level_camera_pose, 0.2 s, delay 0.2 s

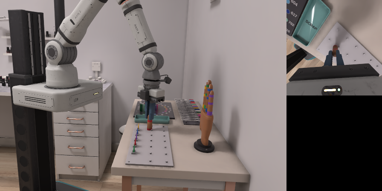R 34 302 953, -3 100 3, 67 4 -74, 12. Base. Camera 361, 1 22 98, 100 -3 0
R509576488497600503567504426012 B500500500

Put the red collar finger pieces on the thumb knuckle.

R509576488497600502582504443000
